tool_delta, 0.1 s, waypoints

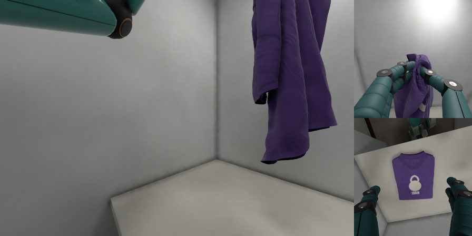R 343 -61 -82, 0 100 1, -47 0 88, 126, tips 0 -75 146, 12 74 147, -12 74 147. L 225 -448 300, 84 2 55, 55 -2 -84, 3, tips 0 18 144, 12 -2 145, -12 -3 146. Base. Head 40 0. Camera 308, 0 0 100, 100 0 0

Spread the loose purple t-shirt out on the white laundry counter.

R501500500 L501500501500500500497t500470484i500522487m500523486 B499499500 E498500
